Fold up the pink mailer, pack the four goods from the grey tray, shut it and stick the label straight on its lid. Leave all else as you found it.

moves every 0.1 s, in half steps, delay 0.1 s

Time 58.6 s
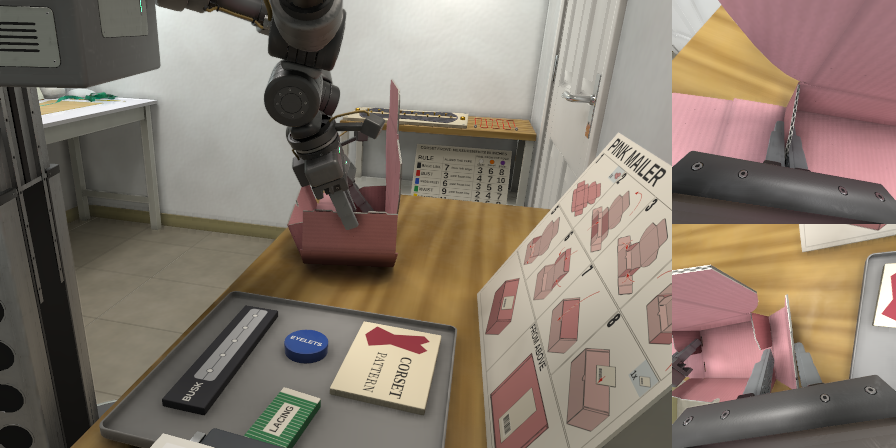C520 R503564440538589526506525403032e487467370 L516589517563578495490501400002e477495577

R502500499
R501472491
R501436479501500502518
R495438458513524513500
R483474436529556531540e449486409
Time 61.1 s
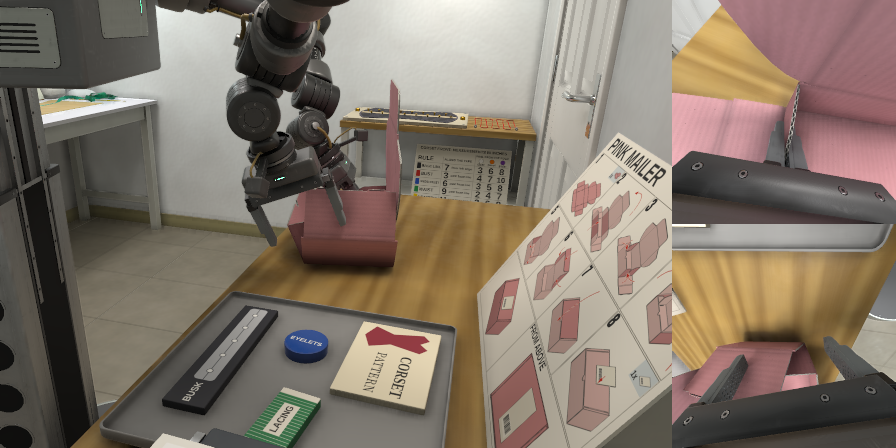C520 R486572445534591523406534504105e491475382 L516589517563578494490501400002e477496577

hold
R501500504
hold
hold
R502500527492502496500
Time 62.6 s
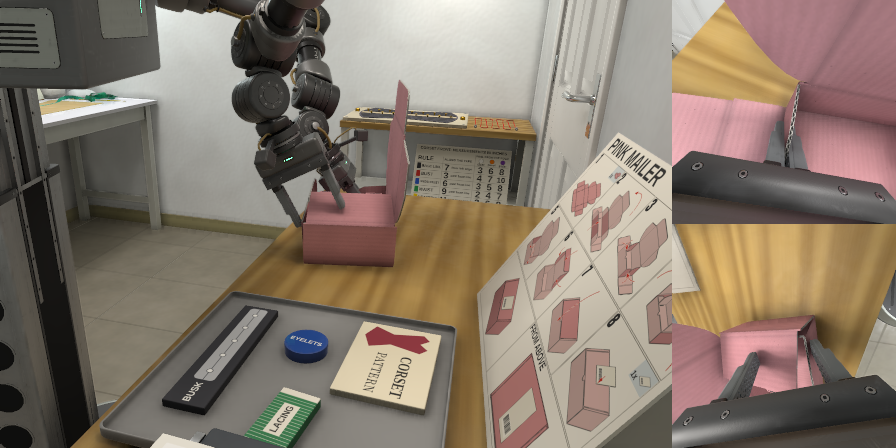C520 R491571463544590502410544504071e492469428 L516588518563578495491501400002e477496577

R506520538496500527500
R504526530499500530500
R503526522502500531500
R504518513502498520500
R504510507503498510500
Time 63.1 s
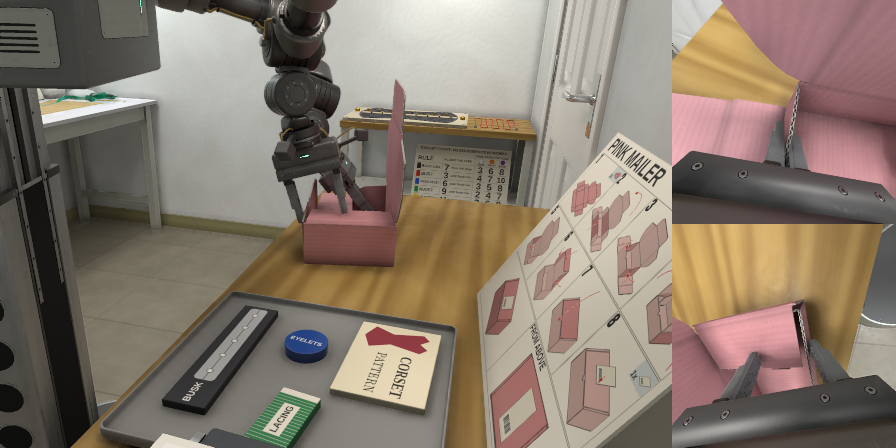C520 R492575471525597498403525504068e492472426 L516588518563578495490501400002e477495577

R503506503
hold
hold
R499508492496482499524
R495510485491466499500e501494502
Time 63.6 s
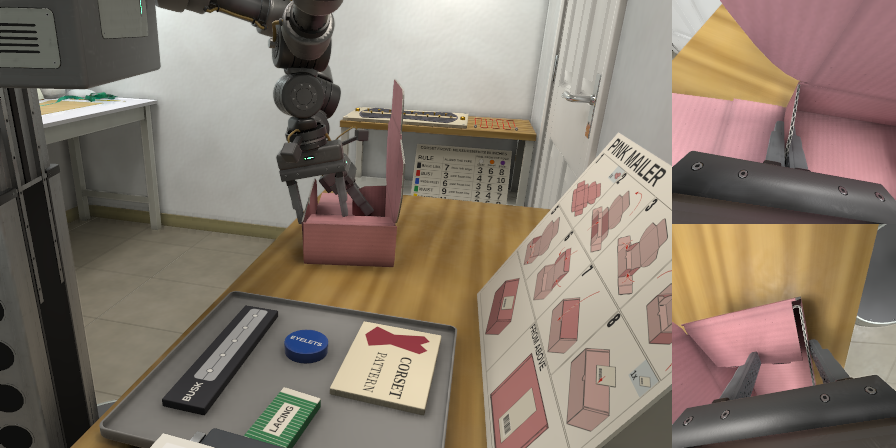C520 R492576471521598499402521504068e492472425 L516588518562578494490501400002e477495577

R491510478489456499500e503492497
R493510477489452499530e503492495
R501508470487442498500e503488491
R509506463482430497503
R517504461480424498500e505498465
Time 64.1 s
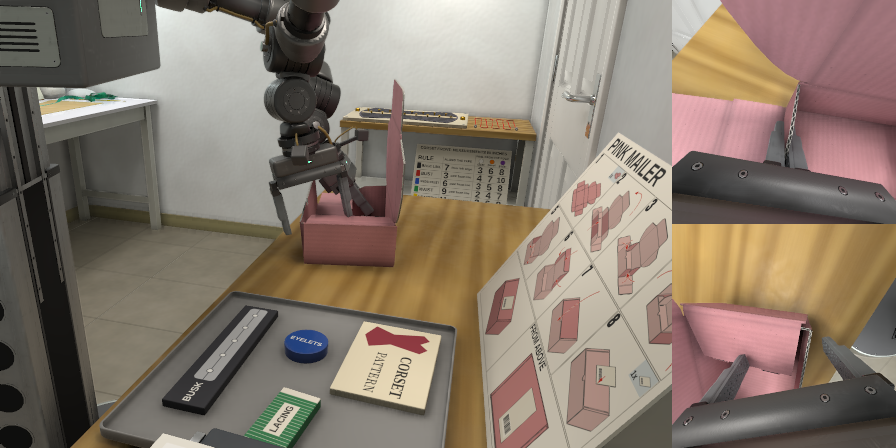C520 R490577467524597499409522466102e493470425 L516588518562578494490501400002e477495577

R526502464480424498500e508502461
R536502467478424497500e506508460
R544500473477424495488e505506465
R543502484477428495500e504504480
R546502491477432493462e503512484
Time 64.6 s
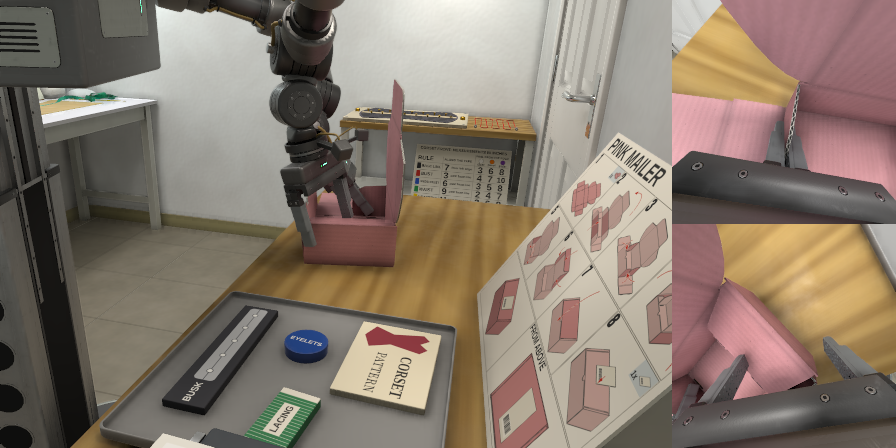C520 R496577459528596500451514414104e494470416 L516588518562578494490501400002e477495577

R540512502479440492500
R534522508482452491466
R526528508488470489500
R518530503492488490478e498532513
R511528496e499538496
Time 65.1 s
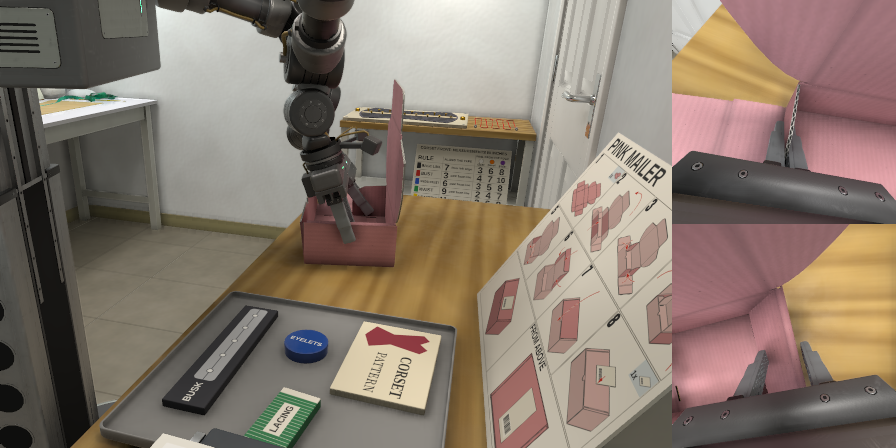C520 R504579459535594499496501400044e494473416 L516588518563578494490501400002e477495577

R510524497501502497490e499534485
R507524496500502500490e499530485
R504516494500502500486e499516492
R503512495
R503510497500502500492
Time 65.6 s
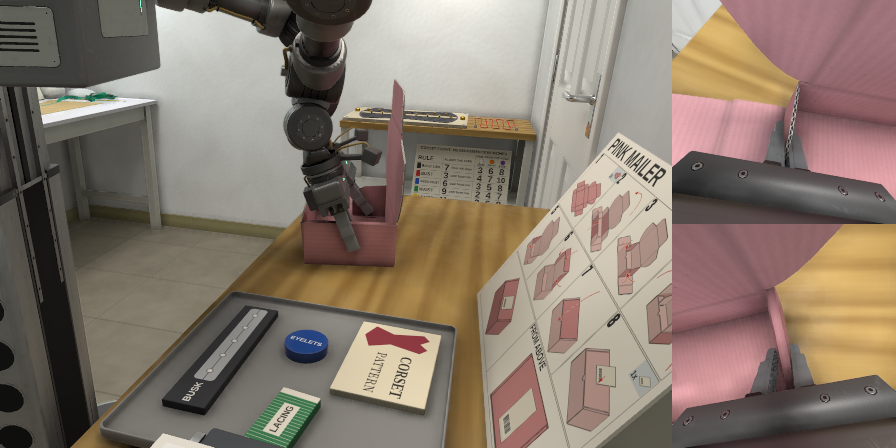C520 R505583458538593499497500400017e494479413 L516588518563578495491501400002e477495577

R503506497
R504502499
hold
R504500501498500501490
hold
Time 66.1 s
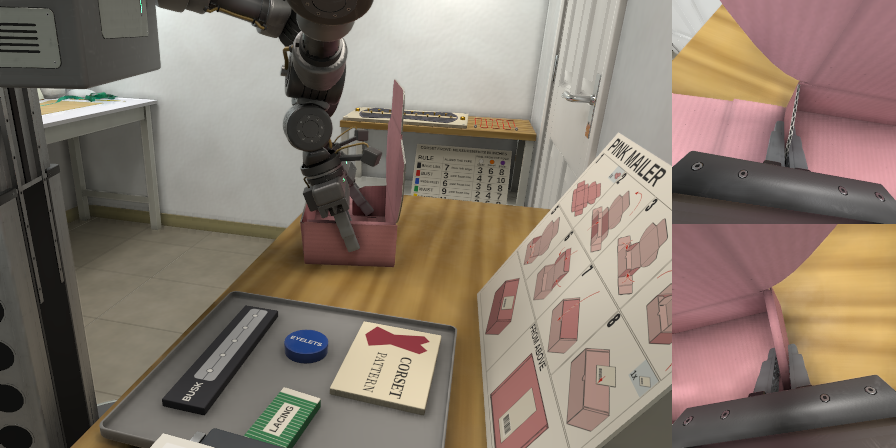C520 R505583457538593500497501400013e494479412 L516588518563578495490501400002e477495577

R503502503498500501497
hold
hold
hold
R501502504500500500497
R501502504500500500505
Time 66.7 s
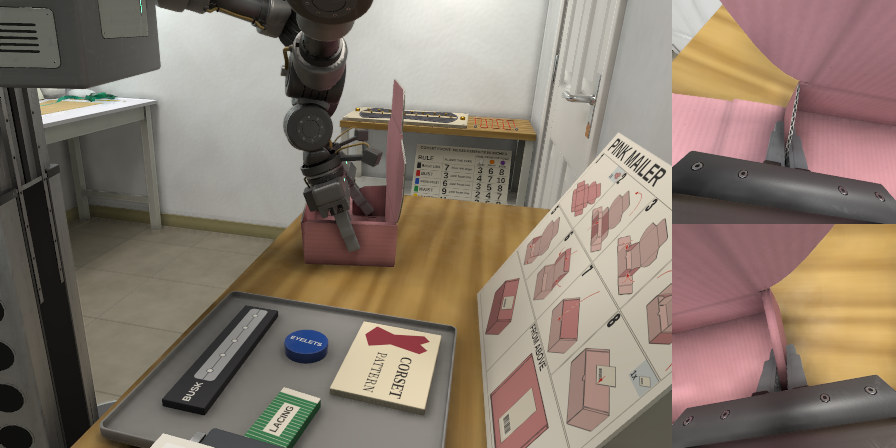C520 R505583457537593499497500400009e494479412 L516588518563578495491501400002e477495577

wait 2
L497512499
L497504499502502499540
L497502499502502499540
L497500499500502500539
R501502502
hold
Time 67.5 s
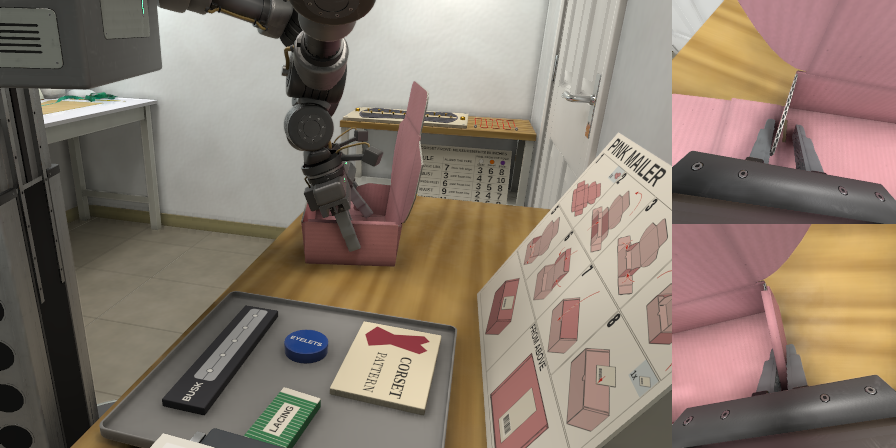C520 R506583457537593499497500400009e494479413 L516589518562578494490501401033e477496577

hold
L500500500501498502500
L492490496500492513500
L486478490499486523500
L487478473500488521500
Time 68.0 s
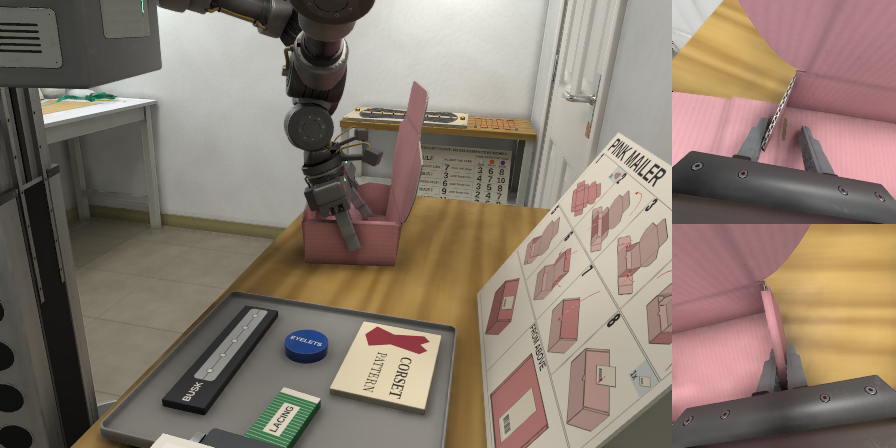C520 R506583457538593499497500400009e494479413 L515588517560580495491500400043e477495577

L492490456
L500500449e523502440
L509502451
L519502454
L524504457
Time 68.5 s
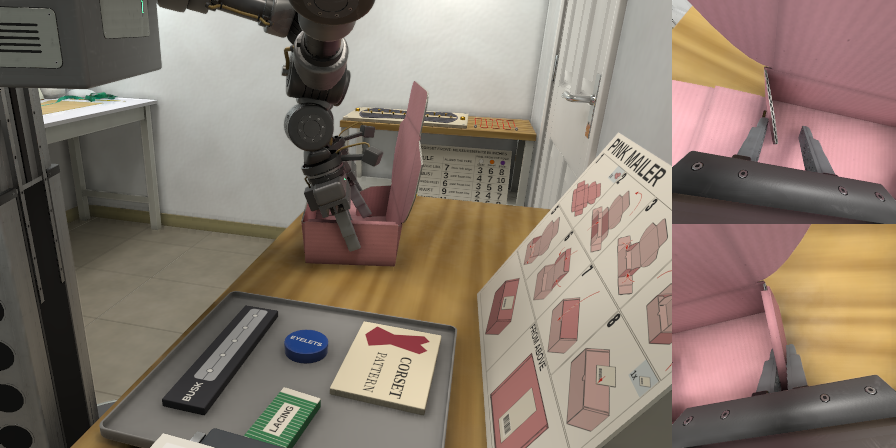C520 R506583457538593499497500400009e494479413 L514585508553585498497500400044e482494565

L534504462
L537504471
L528502482
hold
hold
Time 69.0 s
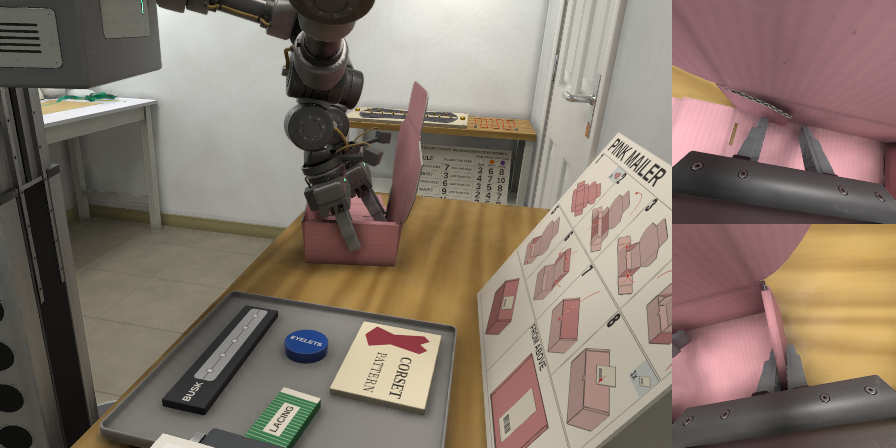C520 R506583457538593499496500400009e494479413 L521586500553585499497500400043e485495556

hold
L466494524499500504460
L431490548499502509460
L417488569495504512460
L425490579494504515472e470482600
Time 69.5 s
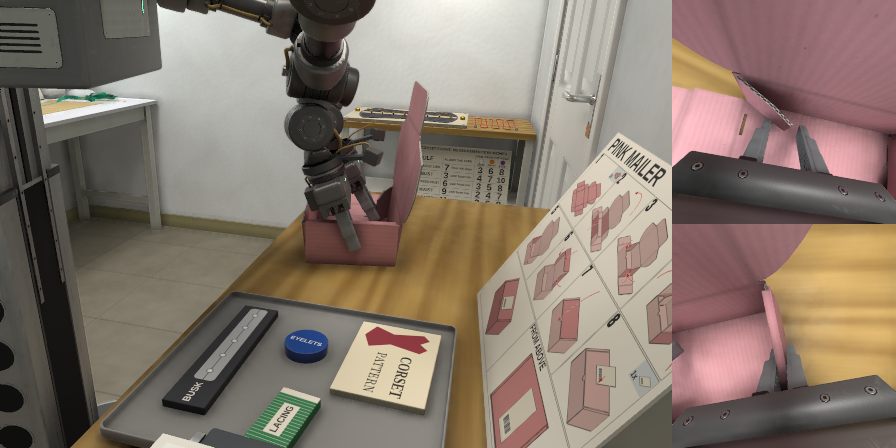C520 R506583457538593499497500400009e494479413 L515585504550586498496500400028e483495561

L441492589489506516500e450478626
L454494591483508518500e430478641
L456494596478510522500e410478649
L456492598476510523500e399478636
L452492598476510523500e394478621
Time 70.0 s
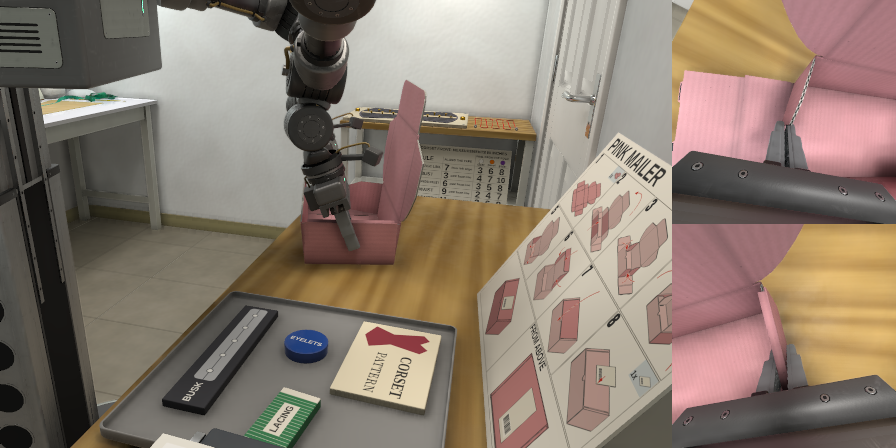C520 R505583458537593501500502400010e494479412 L501583525538592486491489401002e470490591

R505502488493510498504 L444494592476508523500e394482602
R507504483 L422496565480506521500e410484578
L415496523482504516500
L447500492490502509500
L482502485
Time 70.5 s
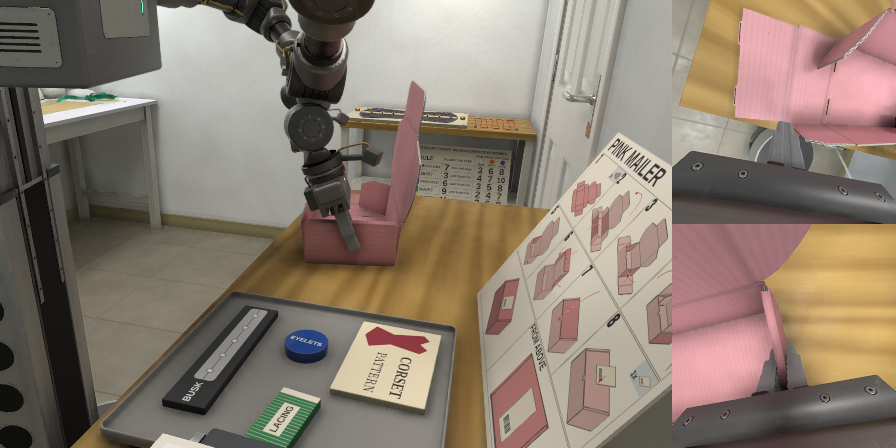C520 R505583457537593498496500400009e494479413 L485582543520592467488468406000e447486614

hold
hold
hold
R498500501 L508498480
R497500499 L521498460501500502500
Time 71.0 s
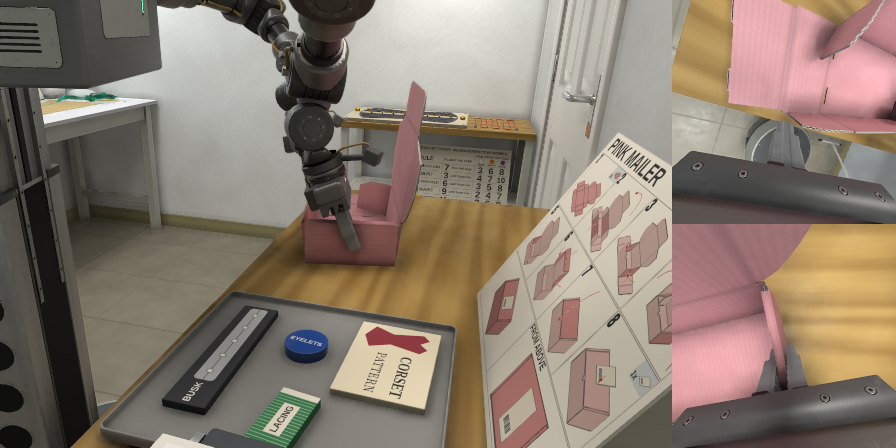C520 R506583457537593499496500400009e494479413 L483582541519592465489467406000e447487614

L541498459504500505500
L553500470507500508500
L560500470513498508500
L557504461518496509500
L546506441520496510500
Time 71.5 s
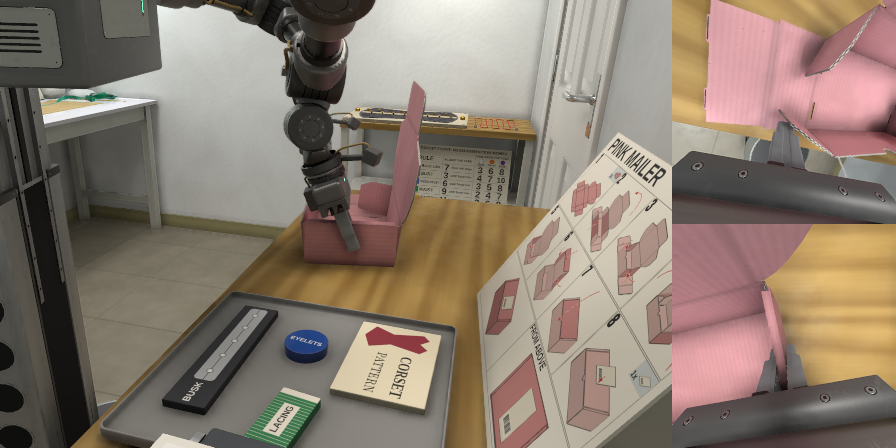C520 R505583457537593498496500400009e494479413 L493582533515594470491471405000e460487604

L533510426521498512500e588494383
L514510428521498512500
L499510437522498510500
L483506447520498508500
L474504452516500505500
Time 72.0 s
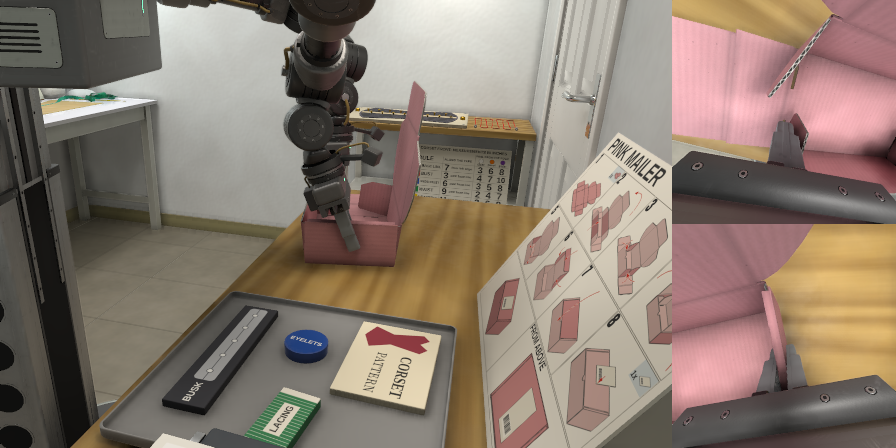C520 R505583457537593498496500400009e494479413 L500584517506599487495487401000e479486577

L464504459515500501500
L460506469515500499500
L471504482
L490496495504500499530
L516470511500500487500
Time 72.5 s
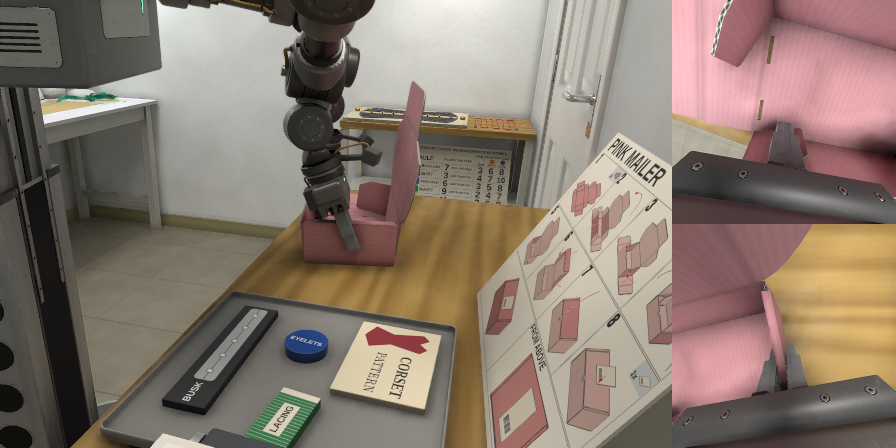C520 R505583457537593499497500400009e494479413 L492585508504600499496499400000e485487562

L538444521500500473500
L545430527497500465500
L542432533498500463500
L533452538499500465500e488468540
L527478537500500466500e486490536
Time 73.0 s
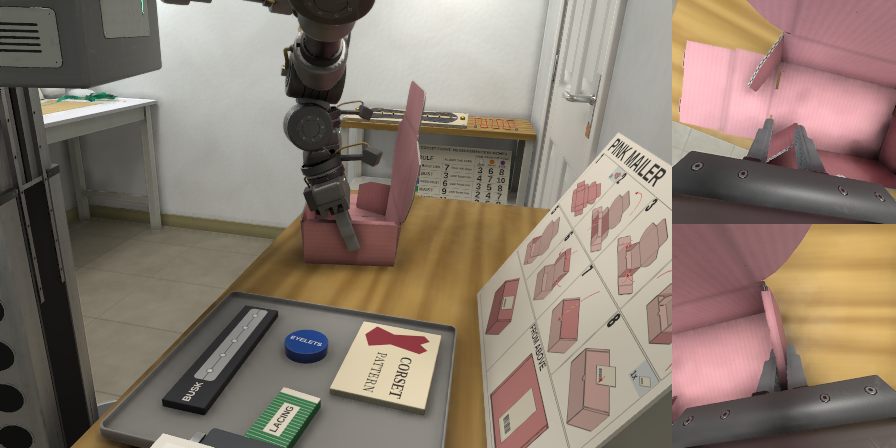C520 R505583457537593499497500400008e494479413 L500573513525597499496500400030e484479569

L524518528498500475500e485524530
L526552517499500485500e487548519
L527574506e490560508
L528576501e491556499
L516550499
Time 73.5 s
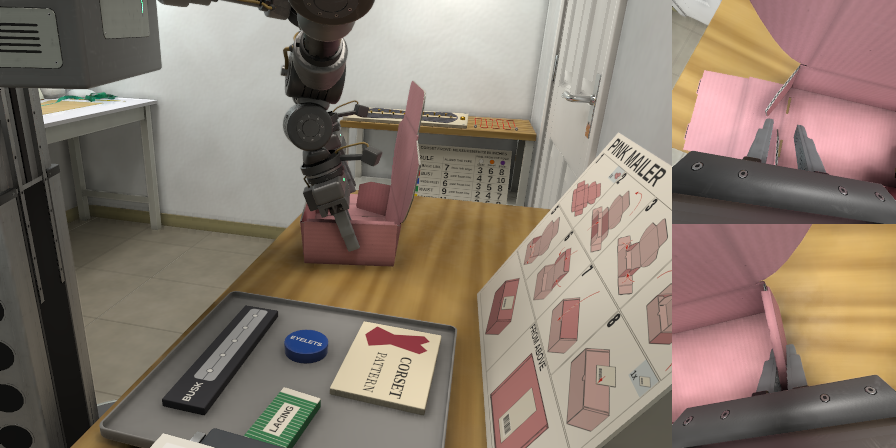C520 R505583457537593499496500400008e494479413 L506579519542591498496500400030e481484574

hold
hold
L500498500
hold
hold
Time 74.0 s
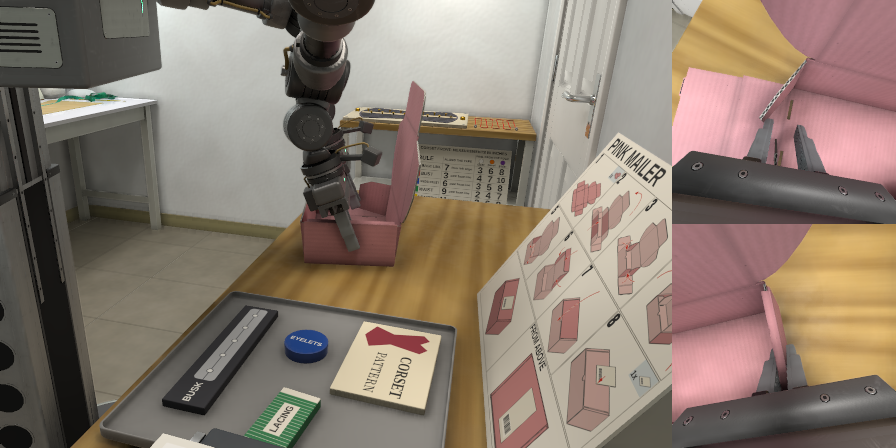C520 R505583457537593499496500400009e494479413 L509585519542591498495500400030e480489574

hold
R499498496 L497498499
L497496499
hold
hold
R498500501
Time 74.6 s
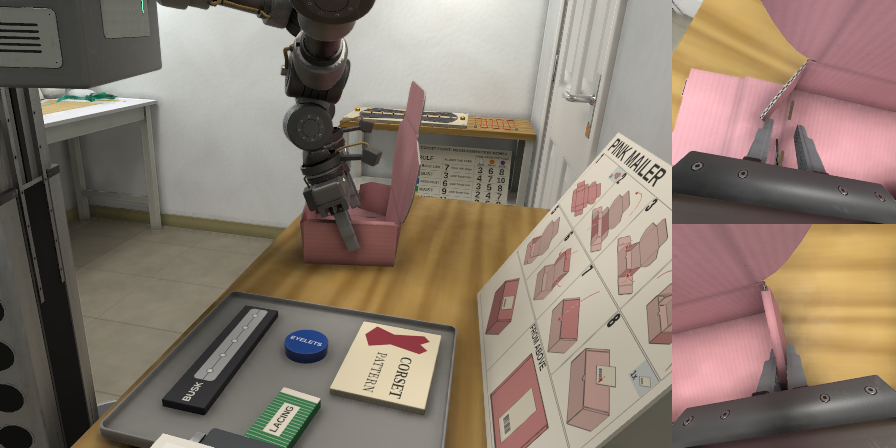C520 R505583457537593498496500400008e494479413 L508584519542591498496500400030e480488574

hold
L498500501500500500470
hold
hold
L500500500
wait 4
